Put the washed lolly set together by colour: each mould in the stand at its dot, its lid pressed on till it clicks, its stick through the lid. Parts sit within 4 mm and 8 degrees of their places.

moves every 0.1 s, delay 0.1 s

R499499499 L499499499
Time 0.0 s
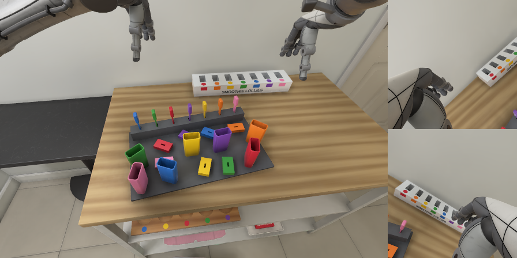C548 R566562367500600500504500600103t509490633i525612635m507613635r489613631e634543299 L468553373500600500496500400104t509510633i525388635m507387635r489387631e389540323 E502548

B499498504
B496493515
R500499498 L500499498 B491486530
B487478544
B484472555
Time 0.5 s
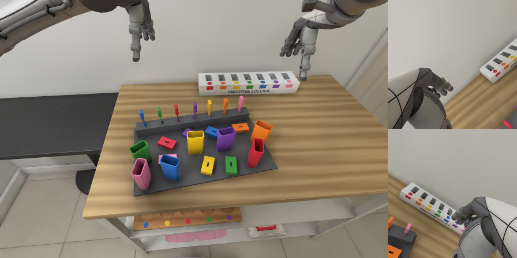C548 R566563367500600500504500600103t509490633i525612635m507613635r489613631e635543297 L468554373500600500496500400104t509510633i525388635m507387635r489387631e390540325 E502548

B482468564
B481465570
B480463573
B480463574
B481465570
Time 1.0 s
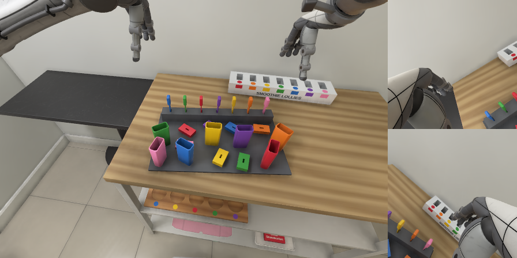C548 R566562367500600500504500600103t509490633i525612635m507613635r489613631e635543297 L468553373500600500496500400104t509510633i525388635m507387635r489387631e391540328 E502548

B483469563
B485474553
B488480541
B492487527
B497494512
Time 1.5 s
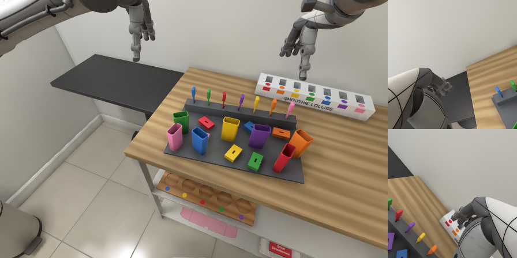C548 R566562368500600500504500600103t509490633i525612635m507613635r489613631e634543299 L468553373500600500496500400104t509510633i525388635m507387635r489387631e389540325 E502548

hold
hold
hold
hold
hold
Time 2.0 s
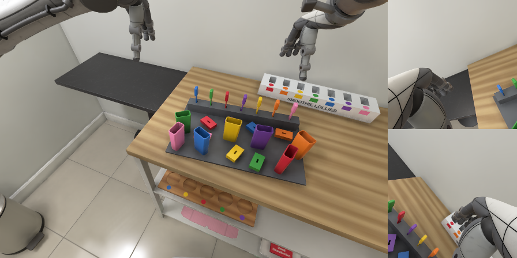C548 R566562367500600500504500600103t509490633i525612635m507613635r489613631e635543299 L468553373500600500496500400104t509510633i525388635m507387635r489387631e389540323 E502548

hold
hold
hold
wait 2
Ri499500500m500495500r500499500
Ri496500500m499469495r499481501
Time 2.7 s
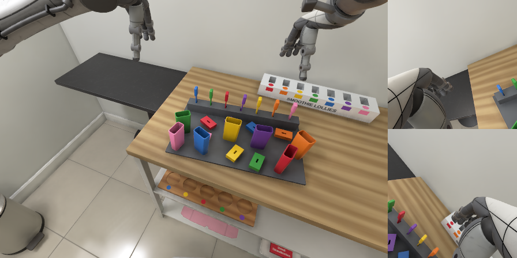C548 R566562367500600500504500600103t509490633i525612635m507613635r489613631e634543299 L468553373500600500496500400104t509510633i525388635m507387635r489387631e389540323 E502548

Ri494500500m499443473r499449488
Ri493500499m500445455r500434456
Rm501469453r501455445
Rm501491476r502483458
Rm501497492r501499481
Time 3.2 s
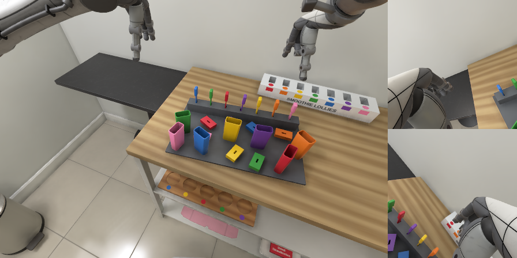C548 R566562367500600500504500600072t509490633i517609635m506549592r488544591e634543299 L468553373500600500496500400104t509510633i525388635m507387635r489387631e389540323 E502548

Rm500499496r501500493
Rm500500496 E499499
E484493
E458482
E432471
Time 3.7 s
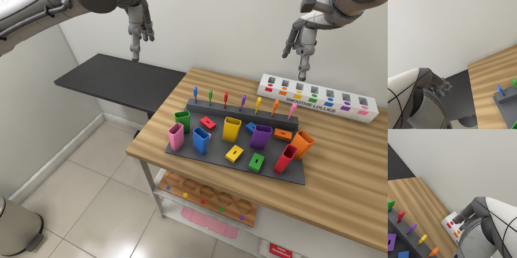C548 R564563368500600500502500600071t509490633i517608636m507547581r490543572e634543301 L466553373500600500498500400104t509510633i525388635m507387635r489387631e388540322 E502548

E422466
E435472
hold
hold
hold
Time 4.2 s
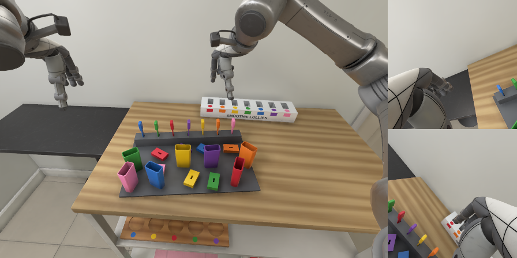C540 R517565380500600500470500595071t509490633i517608636m507547581r490543572e604545338 L423556352500600500530500405104t509510633i525388635m507387635r489387631e365543279 E483540

hold
hold
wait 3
R499500496499500502500
R497501492497500504500e504501498
R495501488495500507500e507500496
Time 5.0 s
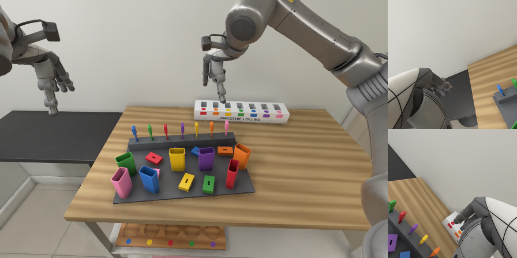C539 R514566379498600498468501595071t509490633i517608636m507547581r490543572e603546340 L420556351500600500532500405104t509510633i525388635m507387635r489387631e364543276 E482539

R493501483493500511500e509500494
R491501478490501514500e513502492
R490499473487501517500e517501489
R488496468484503520500e519500487
R488491464480505523500e521498484
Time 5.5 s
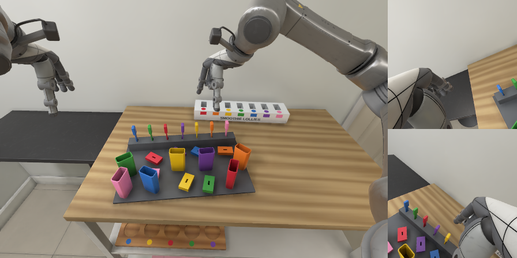C539 R508566368475595481468510594071t509490633i517608636m507547581r490543572e609545336 L420556351500600500532500405104t509510633i525388635m507387635r489387631e364543276 E482539

R487485462476507526500e522498482
R488478462471510528500e524496479
R490470464466513530500e523495477
R492462470462517531500e524495475
R496455481459521532500e524492472
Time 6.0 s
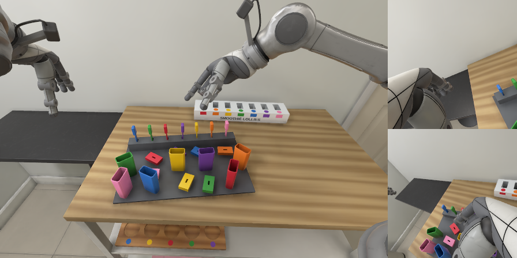C539 R500553348430553452473542587071t509490633i517608636m507547581r490543572e621542326 L420556351500600500532500405104t509510633i525388635m507387635r489387631e364543276 E482539

R501451494454524532500e523491471
R508451509451527532500e521490470
R516454526448531532500e519487469
R524462540445534532500e517484469
R531473549443536532500e512484473
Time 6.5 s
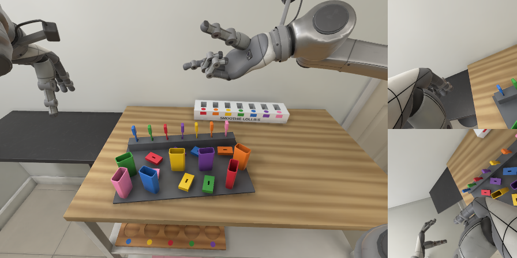C539 R503525353405471488469586541071t509490633i517608636m507547581r490543572e633535309 L420556351500600500532500405104t509510633i525388635m507387635r489387631e364543276 E482539

R534483553441535533500e508489481
R533495551438532535500
R531507545436529537500
R529520538436528537500
R526533528438527535500
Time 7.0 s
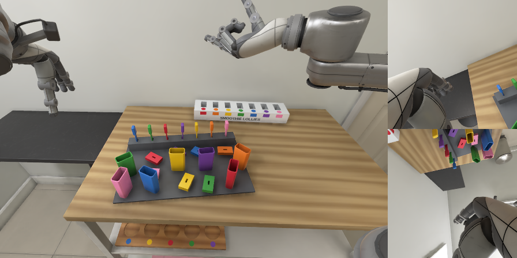C539 R522522384451467580423560478071t509490633i517608636m507547581r490543572e637529300 L420556351500600500532500405104t509510633i525388635m507387635r489387631e364543276 E482539

R524543518440527532500
R521551508442527529500
R518555497444527526500
R515555487448527523500
R512552480452526518500
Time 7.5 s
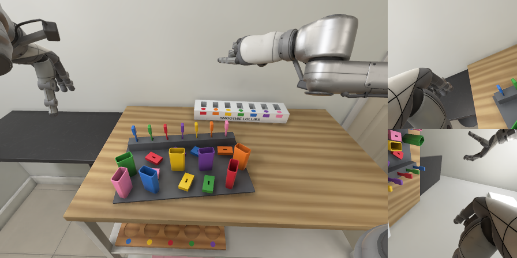C539 R535551390493551586401489498071t509490633i517608636m507547581r490543572e637528300 L420556351500600500532500405104t509510633i525388635m507387635r489387631e364543276 E482539

R510547475456525515500
R508541472461523511500
R506534470466521508500
R504528471471518506500
R503522474475515504500
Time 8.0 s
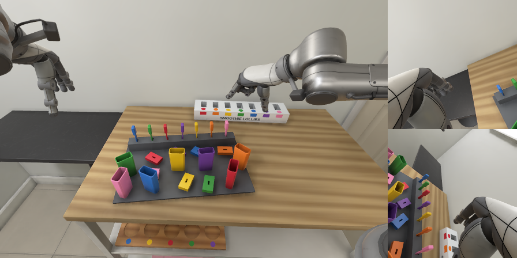C539 R540576375501595530415485551071t509490633i517608636m507547581r490543572e636528300 L420556351500600500532500405104t509510633i525388635m507387635r489387631e364543276 E482539

R503517477480513503500
R502512482485510502500
R501508488490506501500
R500503493495503500500
hold
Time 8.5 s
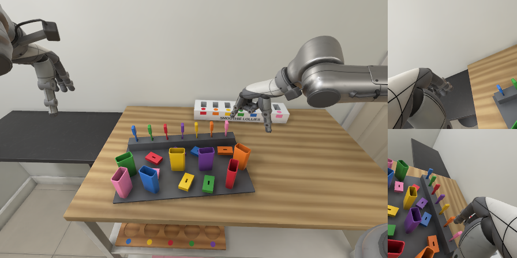C539 R542584364499600501427499568071t509490633i517608636m507547581r490543572e636528300 L420556351500600500532500405104t509510633i525388635m507387635r489387631e364543276 E482539

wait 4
R499498498
hold
hold
hold
R500506499t501505501i499500500 L495499496e496496494
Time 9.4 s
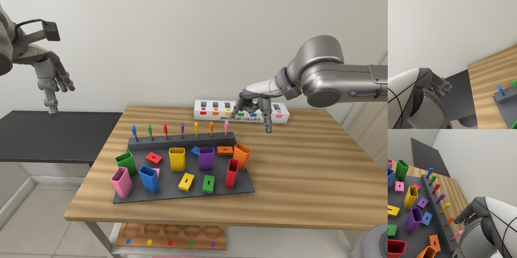C539 R542584364500600500427500568071t509490633i517608636m507547581r490543572e636528300 L420556351500600500532500405104t509510633i525388635m507387635r489387631e364543276 E482539

R500514499t501508501i499497500 L489499492e491492486
R500526498i500493500 L480499486e485489475
R500535498t501504500i501498500 L473499481
R499536498500499500500t500503500i500498500 L466499477
R499531498t501503500i500498500 L461499475
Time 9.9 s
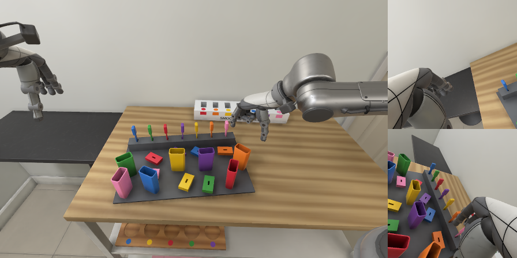C539 R542594364500600500427500568060t510498634i516602636m507547581r490543572e637532302 L413556346500600500532500405104t509510633i525388635m507387635r489387631e359540266 E482539

R500522498t500503500m500500499r500500499 L458500473
R500513498t500516501i501484501m500500497r500500497 L457499472
Rt500501500i500501500m500500499r499500500 L458499472
R500501499t500507500i500494500r499500500 L460499474
Rt499493499i500508499m500500502r500500501 L465499477e494497461
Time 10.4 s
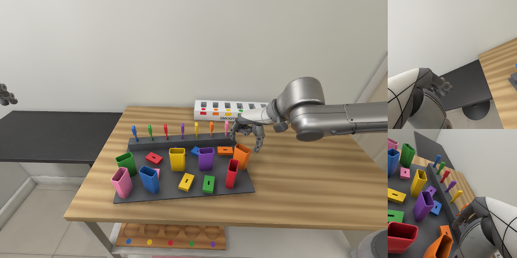C539 R542605364500600500426500568045t512509635i517592637m507547579r489543570e637537304 L391556332500600500532500405104t509510633i525388635m507387635r489387631e349539241 E482539

L470499480e496498466
L479500485
L486499490
L493499495
hold
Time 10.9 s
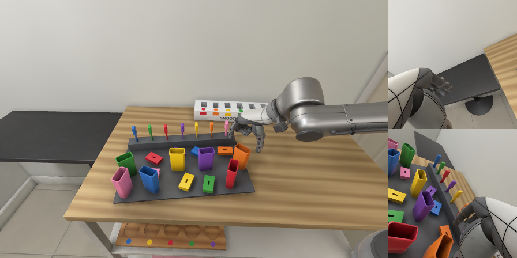C539 R542605364500600500426500568055t511502634i517600636m507547580r489543571e637537304 L377556323500600500532500405104t509510633i525388635m507387635r489387631e348537224 E482539

hold
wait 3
L501499498
R501499499
L500499498
hold
